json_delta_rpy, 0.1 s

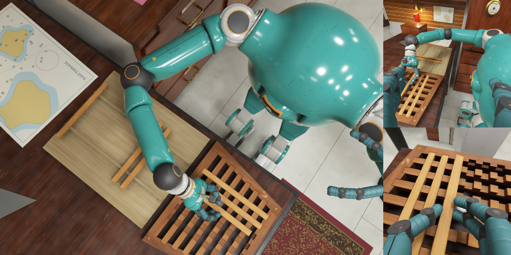R 507 45 844, -16 64 -75, 95 31 6, 14, tips 0 -15 146, 12 18 147, -12 13 148. L 267 204 1128, 19 -91 -38, -98 -21 3, 126, tips 0 75 145, 12 -74 147, -12 -74 147. Base. Camera 601 21 1836, -23 -19 -95, -64 77 0

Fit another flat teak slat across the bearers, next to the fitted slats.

{"right": {"position": {"x": -0.5, "y": 6.3, "z": -2.8}, "grip": 0.00}}
